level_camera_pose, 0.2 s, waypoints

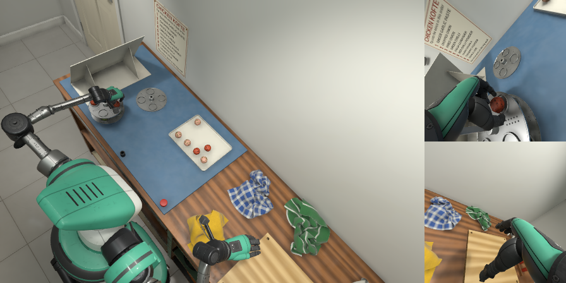R 237 1050 202, 23 97 6, 93 -24 28, 96, tips 15 -12 123, 21 106 124, 4 106 125, -13 107 122, -28 104 102. L -343 1244 938, -19 97 16, -62 1 -78, 29, tips 15 -17 124, 15 -77 126, 6 -43 74, -10 -40 66, -22 -39 59. Base. Camera 1354, 11 85 51, 99 -13 0
R559762301523597506593476528096t500500500i500500500m500500500r500500500l500500500 L414811485481597516438501422029t500500500i500500500m500500500r500500500l500500500 B500500500

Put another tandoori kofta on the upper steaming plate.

L416807484480597516438500421029l500501499
